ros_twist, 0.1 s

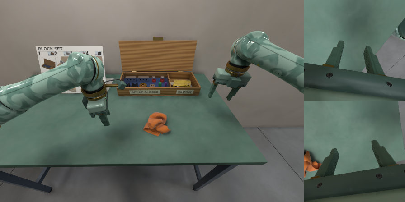R 541 -309 1021, 1 2 -100, -19 -98 -2, 70. L 436 180 996, 1 1 -100, -97 -24 -1, 43. Base. Head 0 43. Camera 160 0 1342, 73 0 -68, 0 -100 0

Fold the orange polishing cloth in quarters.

right_twist: {linear: {x: -0.005, y: 0.001, z: 0.003}, angular: {x: 0.00, y: 0.00, z: 0.00}}
right_gripper: {position: 0.070}
left_twist: {linear: {x: 0.000, y: 0.000, z: 0.000}, angular: {x: 0.00, y: 0.00, z: 0.00}}
left_gripper: {position: 0.043}
cmd_vel: {linear: {x: -0.016, y: 0.003}, angular: {z: -0.01}}
head: {pan: 0.00, tilt: 0.00}
